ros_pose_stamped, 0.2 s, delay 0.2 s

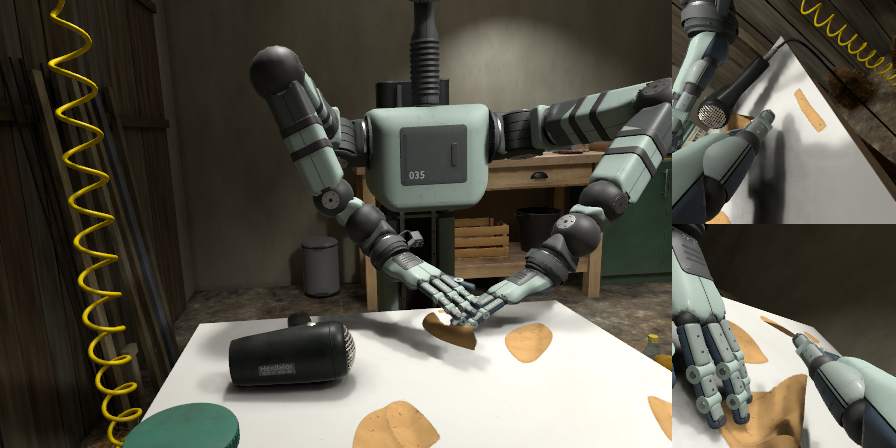R 484 -74 782, 22 30 -93, 87 36 33, 26, tips 47 87 63, 22 121 81, 4 130 84, -15 122 82. L 446 28 734, 6 -19 -98, -23 95 -20, 25, tips 46 -87 63, 22 -119 83, 4 -130 85, -15 -121 83. Camera 1147 -240 1064, -98 2 -19, 3 100 -5
right_pose: {position: {x: 0.4844, y: -0.0743, z: 0.7815}, orientation: {x: 0.531, y: 0.826, z: 0.188, w: 0.014}}
right_gripper: {position: 0.0261}
right_thumb: {thumb_x: 0.0467, thumb_y: 0.0871, thumb_z: 0.0629}
right_index: {index_x: 0.0225, index_y: 0.1213, index_z: 0.0808}
right_middle: {middle_x: 0.0037, middle_y: 0.1303, middle_z: 0.0844}
right_ring: {ring_x: -0.0148, ring_y: 0.1217, ring_z: 0.0816}
left_pose: {position: {x: 0.4461, y: 0.0276, z: 0.7340}, orientation: {x: -0.120, y: 0.988, z: -0.097, w: 0.019}}
left_gripper: {position: 0.0246}
left_thumb: {thumb_x: 0.0463, thumb_y: -0.0872, thumb_z: 0.0627}
left_index: {index_x: 0.0222, index_y: -0.1191, index_z: 0.0834}
left_middle: {middle_x: 0.0036, middle_y: -0.1296, middle_z: 0.0845}
left_ring: {ring_x: -0.0147, ring_y: -0.1210, ring_z: 0.0826}

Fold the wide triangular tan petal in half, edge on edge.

right_pose: {position: {x: 0.4850, y: -0.0709, z: 0.7803}, orientation: {x: 0.543, y: 0.816, z: 0.199, w: 0.012}}
right_gripper: {position: 0.0263}
right_thumb: {thumb_x: 0.0468, thumb_y: 0.0870, thumb_z: 0.0629}
right_index: {index_x: 0.0225, index_y: 0.1224, index_z: 0.0799}
right_middle: {middle_x: 0.0037, middle_y: 0.1305, middle_z: 0.0843}
right_ring: {ring_x: -0.0151, ring_y: 0.1215, ring_z: 0.0817}
left_pose: {position: {x: 0.4448, y: 0.0310, z: 0.7271}, orientation: {x: -0.122, y: 0.989, z: -0.079, w: 0.012}}
left_gripper: {position: 0.0105}
left_thumb: {thumb_x: 0.0466, thumb_y: -0.0871, thumb_z: 0.0629}
left_index: {index_x: 0.0223, index_y: -0.1202, index_z: 0.0809}
left_middle: {middle_x: 0.0027, middle_y: -0.1146, middle_z: 0.0986}
left_ring: {ring_x: -0.0143, ring_y: -0.1209, ring_z: 0.0826}
